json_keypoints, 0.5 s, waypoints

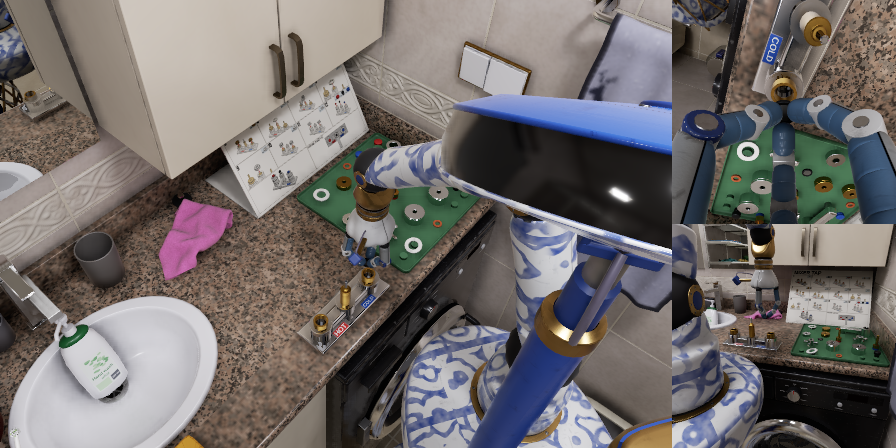R 381 179 134, 1 -1 -100, 91 42 0, 7, tips 0 -10 145, 11 5 145, -11 6 145. Base. Camera -261 428 1071, 61 -17 -77, -26 -97 1
{"arm": {"points": [380.2, 180.0, 253.9, 368.8, 173.6, 133.8, 393.4, 185.1, 133.9], "thumb": [0.0, -10.2, 144.8], "index": [11.2, 5.2, 145.3], "middle": [-10.7, 5.9, 145.2]}, "base": [0.0, 0.0, 0.000]}

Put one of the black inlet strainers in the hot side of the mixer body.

{"arm": {"points": [326.3, 266.8, 252.5, 319.0, 259.6, 132.5, 333.2, 273.7, 132.4], "thumb": [0.0, -4.8, 141.9], "index": [2.1, 0.9, 140.3], "middle": [-2.2, 1.0, 140.3]}}
